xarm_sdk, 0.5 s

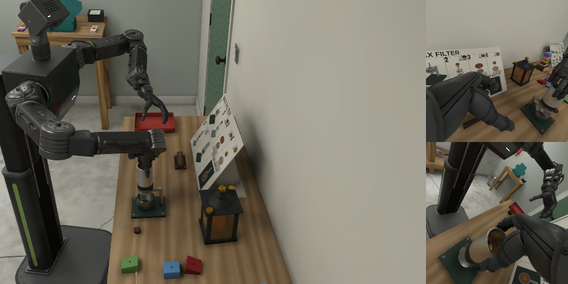R 480 -222 197, 0 0 -100, -46 89 0, 64, tips 13 1 105, 20 77 106, 5 78 106, -8 33 55, -18 33 50. L 461 30 251, 0 -71 -70, -100 -1 0, 72, tips 13 3 105, 18 -81 106, 3 -82 106, -11 -82 102, -24 -82 89. Base. Camera 762 -1342 1096, -3 83 -56, 99 9 7
right.set_servo_cartesian([480.3, -222.2, 197.0, -179.8, -0.2, -152.4])
right.set_gripper_position(677)
right.move_thumb(12.6, 0.8, 104.7)
right.move_index(20.2, 77.3, 105.9)
right.move_middle(5.2, 77.9, 105.5)
right.move_ring(-8.4, 33.4, 55.1)
right.move_little(-17.9, 32.6, 50.0)
left.set_servo_cartesian([460.7, 29.7, 251.5, 179.7, -45.3, -89.4])
left.set_gripper_position(756)
left.move_thumb(12.9, 2.9, 104.7)
left.move_index(17.5, -81.2, 105.6)
left.move_middle(3.3, -81.6, 105.7)
left.move_ring(-10.9, -82.3, 102.0)
left.move_little(-23.5, -82.4, 88.7)
base.move(0.0, 0.0, 0.0)

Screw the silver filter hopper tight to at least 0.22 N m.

right.set_servo_cartesian([479.8, -220.5, 199.5, -179.9, -0.2, -138.4])
right.set_gripper_position(679)
right.move_thumb(11.9, 0.8, 104.6)
right.move_index(20.2, 77.5, 105.9)
right.move_middle(5.3, 78.1, 105.5)
right.move_ring(-8.5, 33.6, 54.3)
right.move_little(-17.3, 32.7, 49.3)
left.set_servo_cartesian([460.1, 30.3, 252.1, 179.8, -45.3, -89.5])
left.set_gripper_position(763)
left.move_thumb(12.8, 2.9, 104.7)
left.move_index(17.5, -81.4, 105.5)
left.move_middle(3.3, -81.7, 105.7)
left.move_ring(-10.9, -82.5, 102.0)
left.move_little(-23.4, -82.6, 89.1)
base.move(-0.1, 0.1, 0.0)
